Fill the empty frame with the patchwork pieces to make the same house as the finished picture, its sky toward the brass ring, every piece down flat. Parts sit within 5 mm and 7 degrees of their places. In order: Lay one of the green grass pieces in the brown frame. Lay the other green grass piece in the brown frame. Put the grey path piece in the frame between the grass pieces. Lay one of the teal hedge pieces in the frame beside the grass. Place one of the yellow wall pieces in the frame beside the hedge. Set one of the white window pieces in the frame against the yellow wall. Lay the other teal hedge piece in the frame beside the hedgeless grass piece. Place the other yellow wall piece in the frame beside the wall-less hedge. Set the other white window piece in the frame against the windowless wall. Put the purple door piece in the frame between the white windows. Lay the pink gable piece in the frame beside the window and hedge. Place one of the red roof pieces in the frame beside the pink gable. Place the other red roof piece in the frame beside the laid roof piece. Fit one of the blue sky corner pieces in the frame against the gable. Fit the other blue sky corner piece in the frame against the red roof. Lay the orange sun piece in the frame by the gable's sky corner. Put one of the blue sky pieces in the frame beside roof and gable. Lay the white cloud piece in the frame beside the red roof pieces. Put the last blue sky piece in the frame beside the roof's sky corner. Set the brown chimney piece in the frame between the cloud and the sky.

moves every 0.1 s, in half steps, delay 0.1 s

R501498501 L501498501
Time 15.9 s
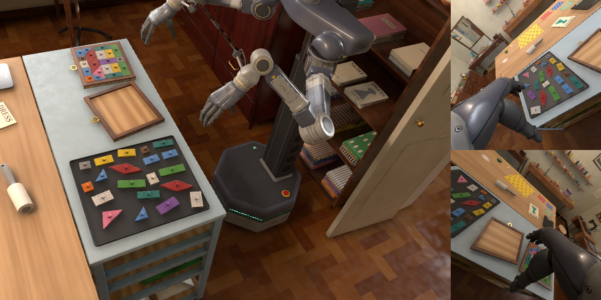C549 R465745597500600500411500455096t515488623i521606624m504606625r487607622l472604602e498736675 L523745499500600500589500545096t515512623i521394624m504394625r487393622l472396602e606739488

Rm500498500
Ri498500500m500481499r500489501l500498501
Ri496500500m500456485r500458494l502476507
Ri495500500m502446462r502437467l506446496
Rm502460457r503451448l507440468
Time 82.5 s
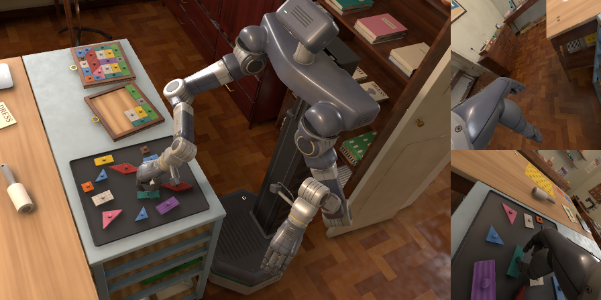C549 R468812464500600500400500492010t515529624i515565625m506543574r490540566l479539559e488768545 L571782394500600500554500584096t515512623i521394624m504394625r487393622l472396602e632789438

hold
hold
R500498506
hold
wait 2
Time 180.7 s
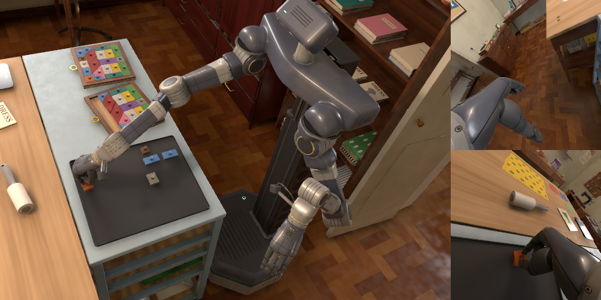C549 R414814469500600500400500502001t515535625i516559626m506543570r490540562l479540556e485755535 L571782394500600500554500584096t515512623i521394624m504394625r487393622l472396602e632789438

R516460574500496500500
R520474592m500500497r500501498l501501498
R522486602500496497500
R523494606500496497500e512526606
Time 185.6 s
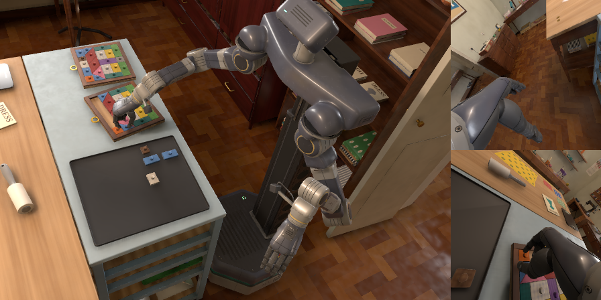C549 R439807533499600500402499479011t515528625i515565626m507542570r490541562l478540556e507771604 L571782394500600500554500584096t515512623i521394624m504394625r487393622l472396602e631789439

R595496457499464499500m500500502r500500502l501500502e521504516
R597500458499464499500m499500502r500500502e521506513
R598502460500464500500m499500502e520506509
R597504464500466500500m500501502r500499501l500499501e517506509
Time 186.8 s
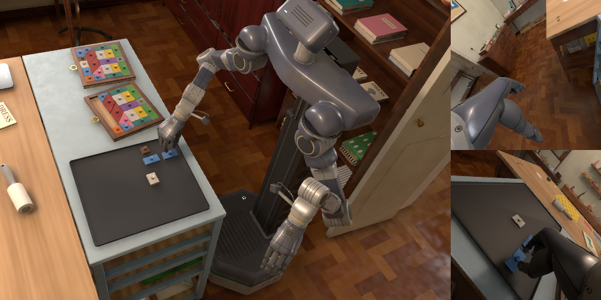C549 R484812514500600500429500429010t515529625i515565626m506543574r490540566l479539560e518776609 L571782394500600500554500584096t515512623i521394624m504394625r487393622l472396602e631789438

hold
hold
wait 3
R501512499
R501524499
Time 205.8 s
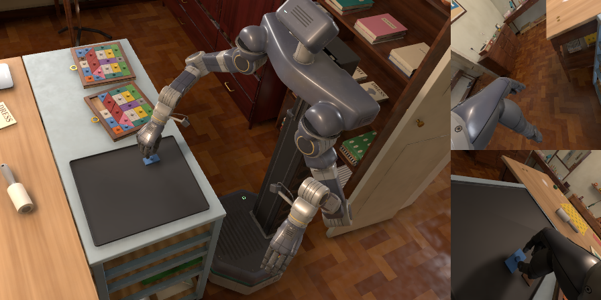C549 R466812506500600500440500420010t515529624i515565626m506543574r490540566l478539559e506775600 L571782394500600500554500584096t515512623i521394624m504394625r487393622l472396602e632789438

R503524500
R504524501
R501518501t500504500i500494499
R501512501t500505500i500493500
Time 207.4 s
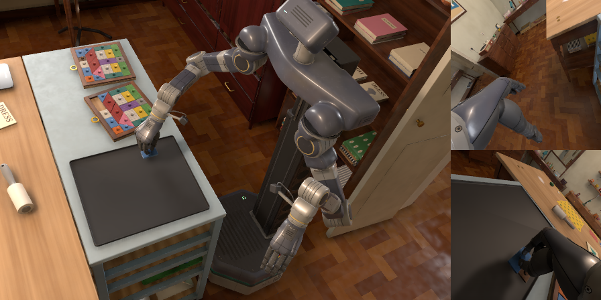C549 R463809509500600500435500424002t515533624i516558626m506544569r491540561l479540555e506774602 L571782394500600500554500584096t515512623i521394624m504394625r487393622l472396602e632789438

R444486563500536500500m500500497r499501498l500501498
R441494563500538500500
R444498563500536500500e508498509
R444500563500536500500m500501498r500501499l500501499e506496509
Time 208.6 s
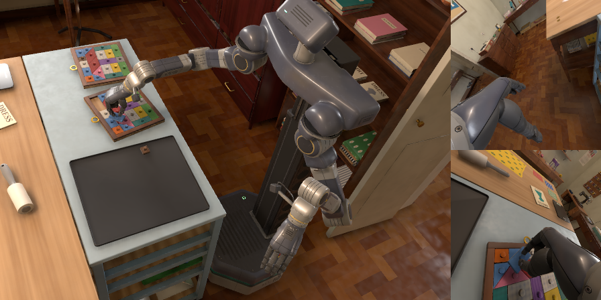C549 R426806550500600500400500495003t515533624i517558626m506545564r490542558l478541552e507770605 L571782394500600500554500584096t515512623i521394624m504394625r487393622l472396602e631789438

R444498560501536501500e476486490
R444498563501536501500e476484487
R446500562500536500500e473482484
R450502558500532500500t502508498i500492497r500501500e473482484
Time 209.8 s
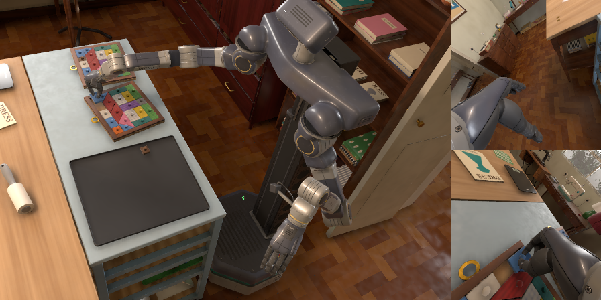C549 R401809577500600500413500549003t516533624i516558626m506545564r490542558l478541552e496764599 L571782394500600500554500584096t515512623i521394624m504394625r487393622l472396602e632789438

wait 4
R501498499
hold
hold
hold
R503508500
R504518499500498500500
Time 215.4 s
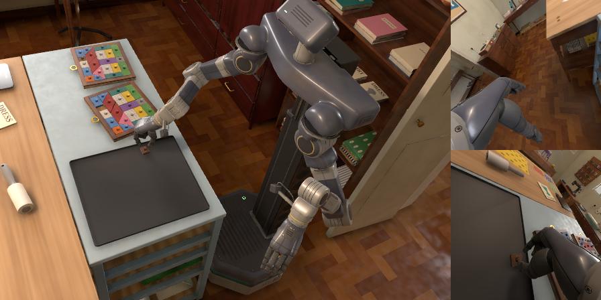C549 R459812517500600500400500508011t515528625i515565626m507543574r490540566l478539559e505781590 L571782394500600500554500584096t515512623i521394624m504394625r487393622l472396602e631789438

hold
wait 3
R501512501
R501524501
R503524503
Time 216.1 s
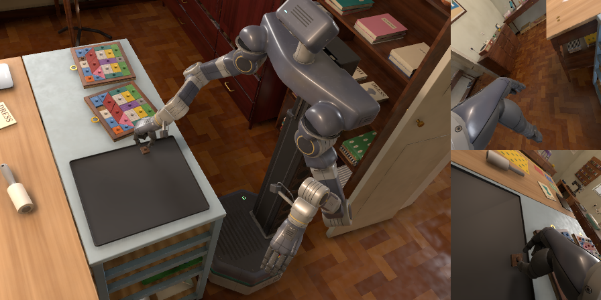C549 R459814517500600500400500508011t515528625i515565626m507543574r490540566l478539559e505781590 L571782394500600500554500584096t515512623i521394624m504394625r487393622l472396602e631789438

R501516501t500505500i501494500
R501510501t500506500i501493500
R501506501t500506500i501493500
Rt500505500i500493500
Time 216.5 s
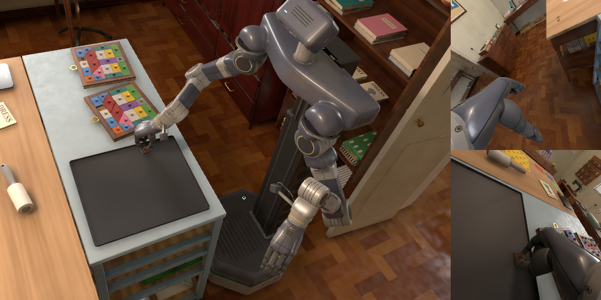C549 R459817518500600500400500508004t515533625i516560626m507543574r490540566l478539559e507782590 L571782394500600500554500584096t515512623i521394624m504394625r487393622l472396602e631789438

Rt500503499i500496499
R501502501t501507498i501492497m500500498r500500498l501500499
Rt501508497m500500497r500500497l501500497
R501494501t501510497i502490497m500500497r500500497
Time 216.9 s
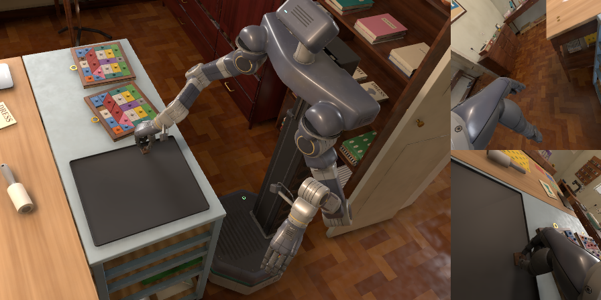C549 R459817518500600500400500508002t515533625i516558626m507543573r490540565l479539559e507782590 L571782394500600500554500584096t515512623i521394624m504394625r487393622l472396602e631789438

R500484503m500500497r500500497l501500497e489490500
R494468508500504500500m500500497r500500497e482486498
R487458515500512500500m500500497r500500497l500500498e480486494
R471456531500526500500e480486491
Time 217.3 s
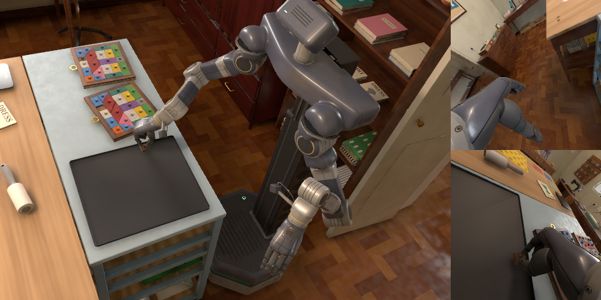C549 R458813519500600500401500511002t515534624i516558626m507544569r490540561l479539555e505781590 L571782394500600500554500584096t515512623i521394624m504394625r487393622l472396602e631789438

R456460546500538500500m500500497r500501498l500501498e477484491
R444472557500546500500e480486491
R437486562500550500500e482488490
R436494563500552500500m500501498r499501499l500501499e482488487
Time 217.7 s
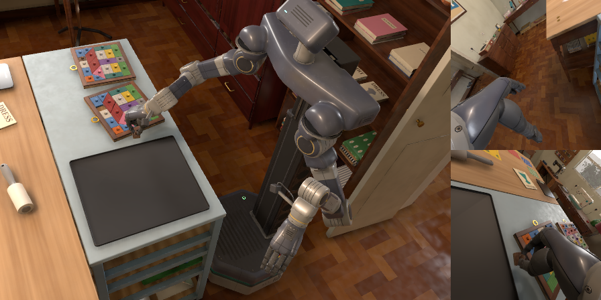C549 R448806529500600500408500539002t515534624i516558626m507544566r490541559l479540553e501778589 L571782394500600500554500584096t515512623i521394624m504394625r487393622l472396602e631789438

R437498564501552501500e480486486
R439498563501552501500e478484486
R439498563501552501500e475480483
R439500563500552500500e472476480
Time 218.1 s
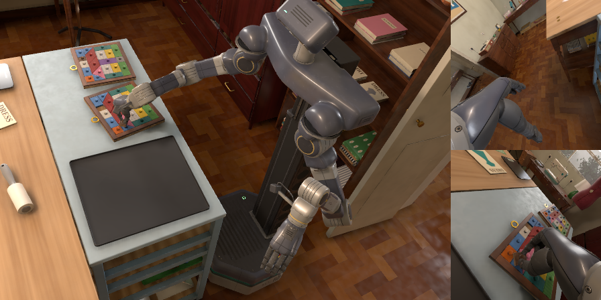C549 R433805543500600500431500572002t515534624i516558626m507545565r490541558l479541552e497775586 L571782394500600500554500584096t515512623i521394624m504394625r487393622l472396602e631789438

R437500562500552500500
R436498563501552501500
R439498563501550501500
R444502557501546501500
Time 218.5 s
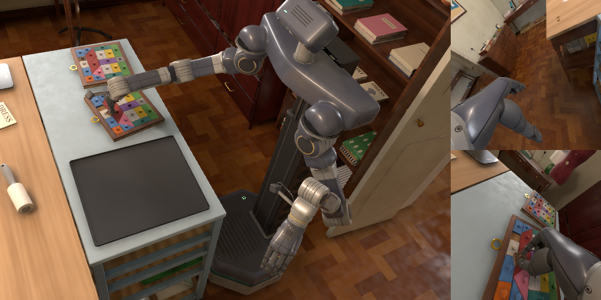C549 R419805556500600500464500593002t515534624i516558626m507545565r490541558l479541552e490769580 L571782394500600500554500584096t515512623i521394624m504394625r487393622l472396602e631789438

R451506550501540501500
R461510541500532503500
R471512531499524501500
R484512518500514500500
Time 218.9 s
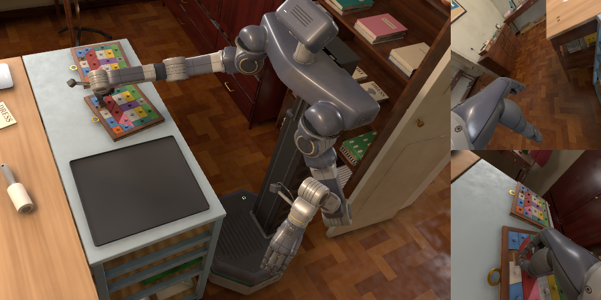C549 R409807566500600500491500600002t515534624i516558626m507545565r490541558l479541552e483761573 L571782394500600500554500584096t515512623i521394624m504394625r487393622l472396602e631789439

R494510508501506501500
R501506504501502501500
hold
hold
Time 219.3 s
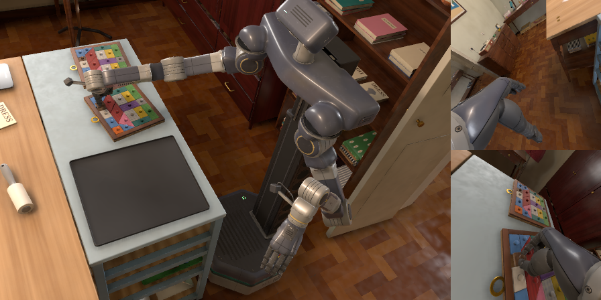C549 R407809568500600500496500600002t515534624i516558626m507545565r490541558l479541552e482759569 L571782394500600500554500584096t515512623i521394624m504394625r487393622l472396602e631789439

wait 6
R503498500
hold
hold
hold
R503508500500504500500
R503516500500506500500
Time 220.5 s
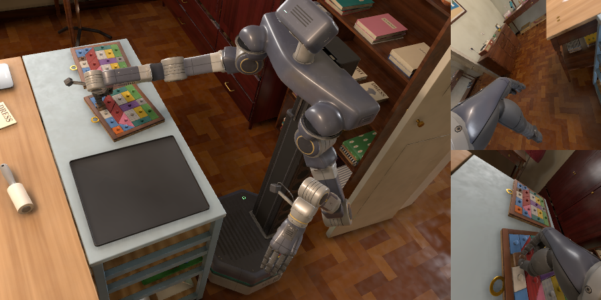C549 R407810568500600500496500600002t515534624i516558626m507545565r490541558l479541552e482759570 L571782394500600500554500584096t515512623i521394624m504394625r487393622l472396602e631789438

R503514500
R501510501
R501510501
R501510501
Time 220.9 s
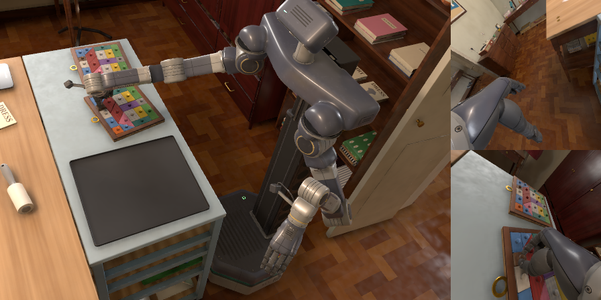C549 R407813568500600500498500600002t515534624i516558626m507545565r490541558l479541552e482759568 L571782394500600500554500584096t515512623i521394624m504394625r487393622l472396602e631789438

R501510501
R503510500t503509498r500501499
R501508499
R500502500
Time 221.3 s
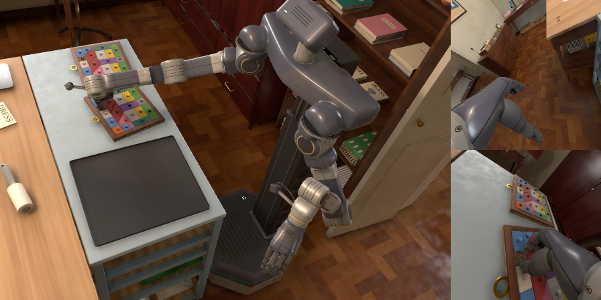C549 R408815568500600500498500600002t515534625i516558626m507545565r490542558l479541552e482760567 L571782394500600500554500584096t515512623i521394624m504394625r487393622l472396602e631789438

R501500501
hold
Rt502508498i501491497
Rt501506499i500493498m500500501r500500501l500500501
Rt501504499i500495499
Rt500502500i500498500
R501498501t501500500i501501500m500500499r500500499l500500499
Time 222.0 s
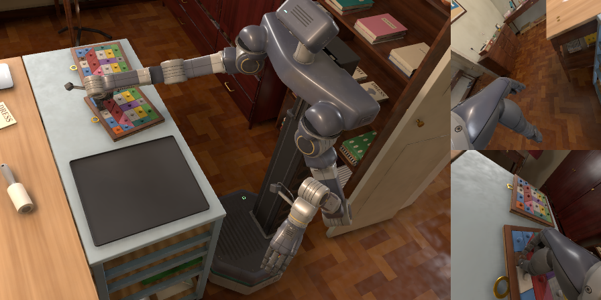C549 R407815568500600500498500600003t515533625i516558627m507545565r490542558l478541553e482760567 L571782394500600500554500584096t515512623i521394624m504394625r487393622l472396602e631789438

Rt501498500i501502500m500500499
R503498500t500497499i500503499
R503490500t500496499i499504499
R501480501t500496500i499506500m500500502r500500503l500500503
R501464501t500498500i499504500m500497505r500500504l500499503
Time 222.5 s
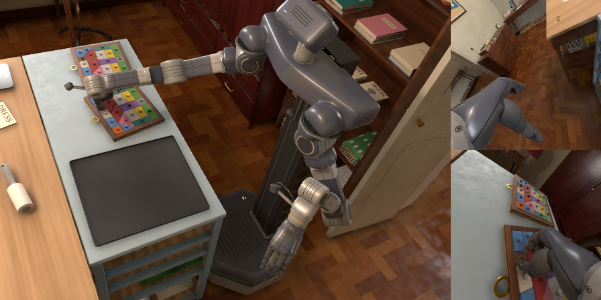C549 R407815567500600500498500600008t515530624i516561626m507545564r490542557l478541552e482760567 L571782394500600500554500584096t515512623i521394624m504394625r487393622l472396602e631789438

R504450499m500498505r500499503e494482514
R509432497500498500500m500499504r500500502l501498503
R510416493500496500500t500497500i500503500r500500502l501499503
R514404486500492500500t500489500i500511500m500500502r500500502l501499503
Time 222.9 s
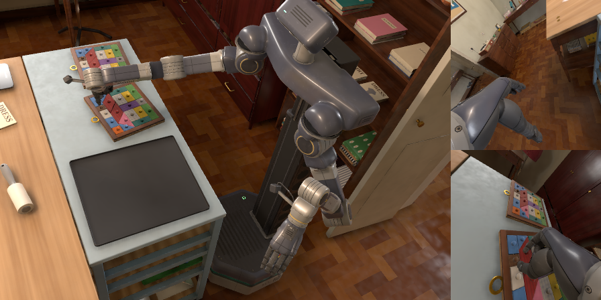C549 R408804567500600500498500600010t515528624i515565626m507542570r490541561l478539555e481757570 L571782394500600500554500584096t515512623i521394624m504394625r487393622l472396602e632789438

R520402478499488499500t500481500i500519500m500500502r500500502
R527418471499486499500t500483500m499500502r500500502l500500502e496472521
R530436465500482500500m499501503e491444540
R534450461500480500500r500499501e492418552
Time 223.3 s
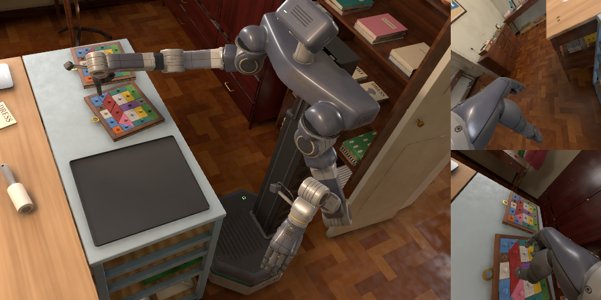C549 R412784562500600500489500599036t515512625i515583626m507542572r490541564l479538559e480752575 L571782394500600500554500584096t515512623i521394624m504394625r487393622l472396602e632789438

R546466450500474500500m500501501r500499501e497424545
R559484437499468499500e501452530
R564494428499464499500e501472516
R564498426499462499500e499476504
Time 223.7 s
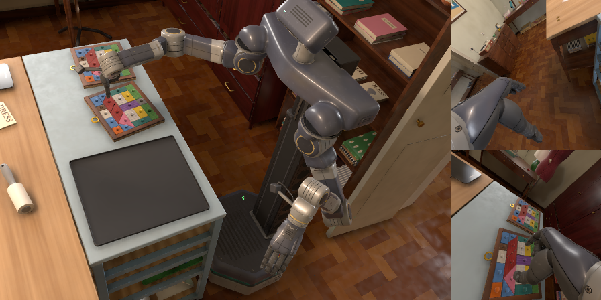C549 R421777551499600500470499595042t515507625i515585626m506544574r490541565l478539559e479738584 L571782394500600500554500584096t515512623i521394624m504394625r487393622l472396602e631789438

R562498426499462499500e496458499
R560500427499464499500e493446493
R556500434499466499500e495446483
R550498442499470499500e496450482
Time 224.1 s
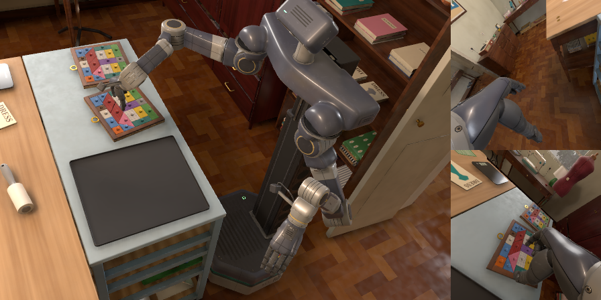C549 R434777535499600500445499583042t515507625i515585626m506544574r490540566l478539559e479729585 L571782394500600500554500584096t515512623i521394624m504394625r487393622l472396602e631789438

R540498455499478499500e497454480
R530498468500484500500e499462484
R520500480500488500500e500472489
R511500489499494499500e500482492
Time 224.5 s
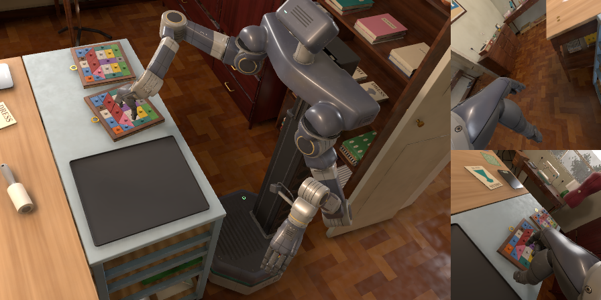C549 R443777524500600500431499572042t515507625i515585626m506544574r490540566l478539559e478719581 L571782394500600500554500584096t515512623i521394624m504394625r487393622l472396602e631789438

R506498494499498499500e500492494
R503498500
hold
hold
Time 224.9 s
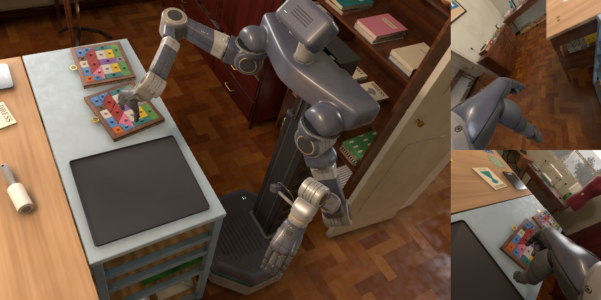C549 R445777522500600500428500570042t515507625i515585626m506544574r490540566l478539559e478716580 L571782394500600500554500584096t515512623i521394624m504394625r487393622l472396602e631789438

hold
hold
hold
hold
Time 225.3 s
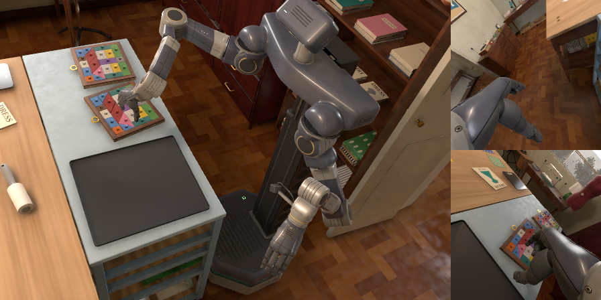C549 R445777523500600500428500570042t515507625i515585626m506544574r490540566l478539559e478717580 L571782394500600500554500584096t515512623i521394624m504394625r487393622l472396602e631789438

hold
hold
hold
hold
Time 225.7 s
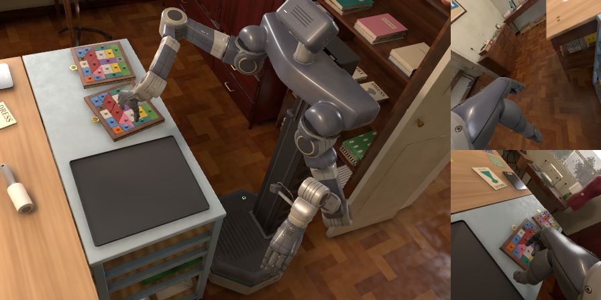C549 R445777523500600500428500570042t515507625i515585626m506544574r490540566l478539559e478717580 L571782394500600500554500584096t515512623i521394624m504394625r487393622l472396602e632789438

done
